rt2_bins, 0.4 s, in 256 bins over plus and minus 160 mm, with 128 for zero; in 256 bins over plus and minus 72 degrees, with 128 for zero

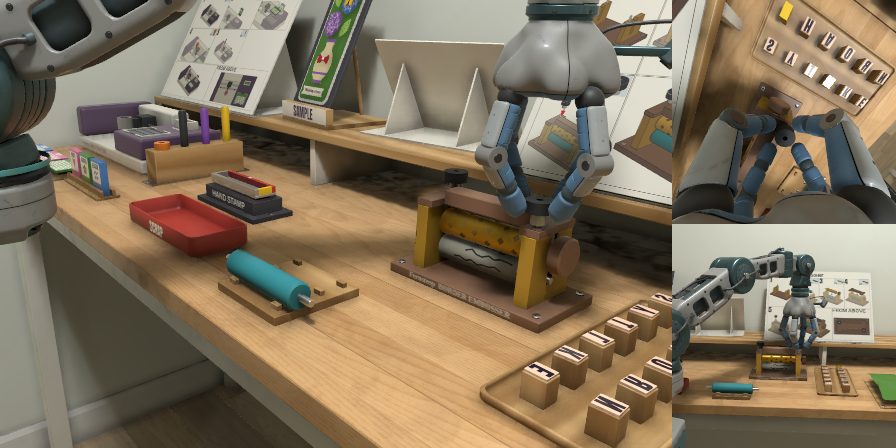R 608 -370 124, 0 0 -100, -94 35 0, 36, tips 0 -28 157, 28 0 157, 0 27 157, -28 0 157. Base. Camera 87 -639 280, 65 69 -32, 73 -69 1

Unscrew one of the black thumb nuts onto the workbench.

0 128 128 128 128 128 127 211 128 131 128 125 128 128 128 125 128 131 128 128 128 128 128
